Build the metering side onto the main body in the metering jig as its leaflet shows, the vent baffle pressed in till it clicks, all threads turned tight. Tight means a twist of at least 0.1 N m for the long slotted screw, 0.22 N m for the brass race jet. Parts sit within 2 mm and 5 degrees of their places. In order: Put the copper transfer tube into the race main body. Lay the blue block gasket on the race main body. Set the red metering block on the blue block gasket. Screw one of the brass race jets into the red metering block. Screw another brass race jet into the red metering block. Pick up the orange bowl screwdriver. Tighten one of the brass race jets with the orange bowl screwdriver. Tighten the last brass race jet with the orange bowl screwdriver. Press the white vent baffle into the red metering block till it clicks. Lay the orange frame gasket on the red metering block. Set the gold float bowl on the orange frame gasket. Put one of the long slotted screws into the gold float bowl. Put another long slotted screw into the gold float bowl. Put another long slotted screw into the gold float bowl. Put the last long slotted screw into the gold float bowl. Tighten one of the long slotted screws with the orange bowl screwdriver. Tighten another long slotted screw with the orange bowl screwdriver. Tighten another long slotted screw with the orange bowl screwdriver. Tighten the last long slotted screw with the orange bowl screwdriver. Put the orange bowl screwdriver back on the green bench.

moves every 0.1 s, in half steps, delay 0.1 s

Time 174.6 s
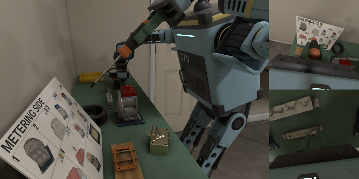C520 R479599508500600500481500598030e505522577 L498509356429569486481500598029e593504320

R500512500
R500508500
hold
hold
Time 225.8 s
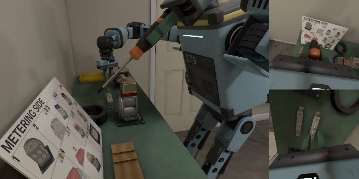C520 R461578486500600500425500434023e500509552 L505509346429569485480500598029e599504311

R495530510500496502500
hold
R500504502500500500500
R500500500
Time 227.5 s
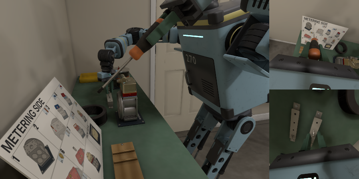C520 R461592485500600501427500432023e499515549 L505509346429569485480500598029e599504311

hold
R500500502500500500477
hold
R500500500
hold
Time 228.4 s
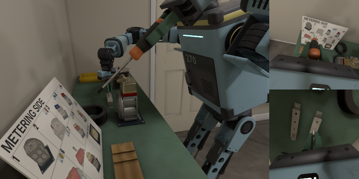C520 R461587485500600501427500432010e499513550 L505509346429569485480500598029e599504311

R504434494e504464504
R509414487500504500500e504454500
R511402481500508500500e504452496
R514400479500510498500e503454490
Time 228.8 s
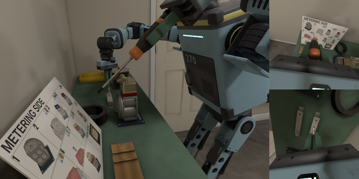C520 R462570483499600500425500434010e500504550 L505509346429569485480500598029e599504311

R516402477500510498500e503456488
R518404473498510500500e503454484
R520406469498510500500
R525408462500510500500
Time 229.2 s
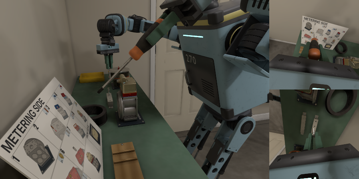C520 R466548478499600500420499440010e501494547 L505509346429569485480500598029e599504311

R529414456500512498500
R534418450500512498500
R538426443500514500500
R545434437500514500500e506454450
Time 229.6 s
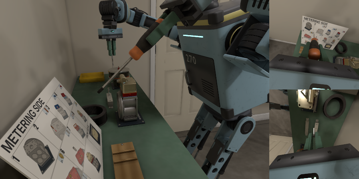C520 R473531467500600500414500448010e501485539 L505509346429569485480500598029e599504311

R549448429500516500500e506456444
R551462423500518500500
R554484420500518500500
R556500418498518500500
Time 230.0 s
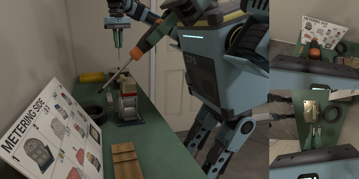C520 R484522451500600501408500460010e502478525 L505509346429569485480500598029e599504311

R556526422498520500500
R549546427498520500500
R540560441500518500500e497510452
R529562458500516500500e497512460
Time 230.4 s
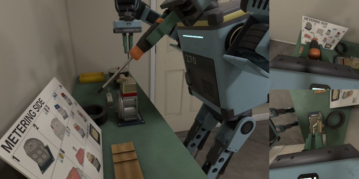C520 R495531435500600500404500473010e502478513 L505509346429569485480500598029e599504311

R520552471498512500500e498510476
R511538483498508500500e495514484
R505518490e499506492
R502506496500502500500e498504496
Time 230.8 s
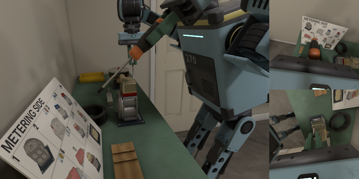C520 R498540431500600500402500480010e501480508 L505509346429569485480500598029e599504311

hold
hold
hold
R500500502
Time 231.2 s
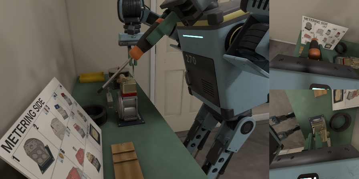C520 R498540431500600500402500480010e501481508 L505509346429569485480500598029e599504311

hold
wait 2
R502502500
R502508500502500500500
R502510500
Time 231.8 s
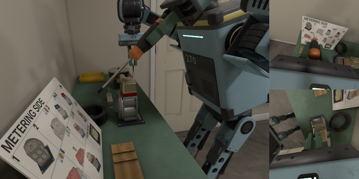C520 R498540431500600500402500480010e501481508 L505509346429569485480500598029e599504311

R502510500504500500500
R504512500
R502512500
R502510500
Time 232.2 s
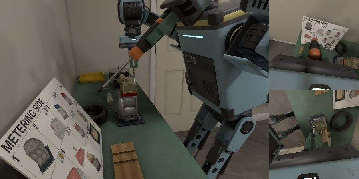C520 R499543431500600502402500480010e500482507 L505509346429569485480500598029e599504311

R500510500
R500512500
R500512500
R500512500
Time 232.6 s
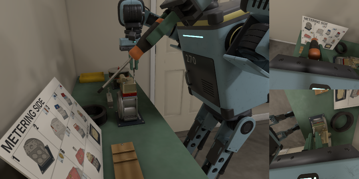C520 R499545431500600502402500480010e500483507 L505509346429569485480500598029e599504311

R500510500
R500510500
R500512500
R500512500
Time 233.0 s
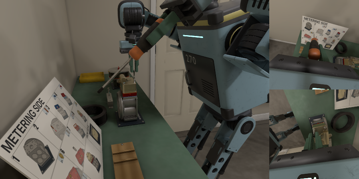C520 R499548431500600502402500480010e499484507 L505509346429569485480500598029e599504311

R500510500
R500510500
R500512500
R500512500
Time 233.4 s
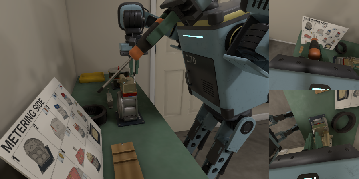C520 R499550431500600502402500480010e499485507 L505509346429569485480500598029e599504311

R500512500
R500510500
R500510500
R500510502
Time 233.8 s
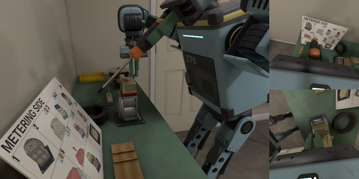C520 R499552431500600502402500480010e499487507 L505509346429569485480500598029e599504311

R500512502
R500512500
R500512500502500500500
R500512500
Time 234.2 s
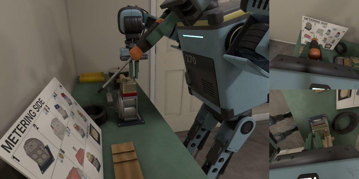C520 R499555431500600502402500480010e498488506 L505509346429569485480500598029e599504311

R500510500e502496498
R500510500
R500510500
R500514500
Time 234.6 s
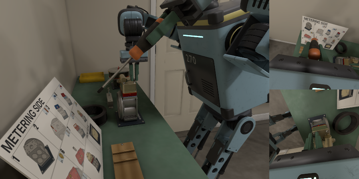C520 R499557431500600503402500480010e498488506 L505509346429569485480500598029e599504311

R500512500
R500510500
R500510500
R500508500
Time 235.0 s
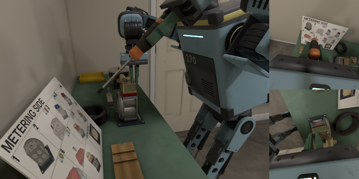C520 R499560431500600503402500480010e498489505 L505509346429569485480500598029e599504311

hold
R500500500
hold
hold
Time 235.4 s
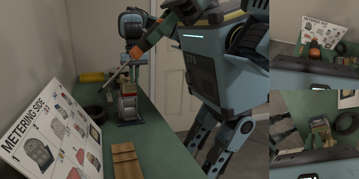C520 R499560431500600503402500480010e498489506 L505510346429569485480500598029e599504311

hold
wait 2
R500500500500500500510
hold
hold
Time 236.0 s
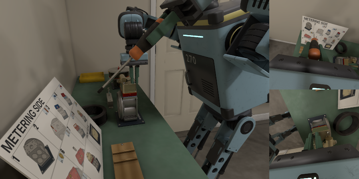C520 R499560431499600503402500480016e498489506 L505509346429569485480500598029e599504311

hold
R500492500
R500478500
R500462500
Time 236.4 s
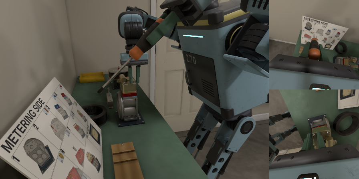C520 R499558431500600503402500480020e498488506 L505509346429569485480500598029e599504311

R500450500
R489446515500494500503
R469446546500482500500
R455454571498476498500
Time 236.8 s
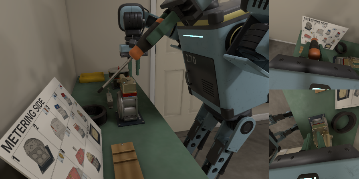C520 R497548433499600503403500477023e499484511 L505509346429569485480500598029e599504311

R448468583498478498500
R446484584500480500500e502500578
R444496584500482500500
R444506584500482500500
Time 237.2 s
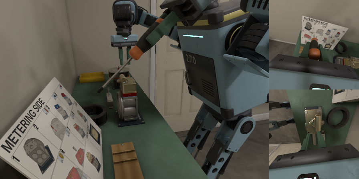C520 R486542451499600501408500461023e500484529 L505509346429569485480500598029e599504311

R446518584500482500500
R446528582500484500500
R446536580500484500500
R449546577500484500500
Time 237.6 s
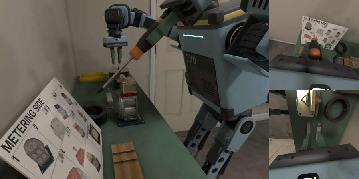C520 R474546469500600501414500450023e501491543 L505509346429569485480500598029e599504311

R453554573500486500500e509528547
R457564567500486500500
R462570561500486500500
R466580554502486500500
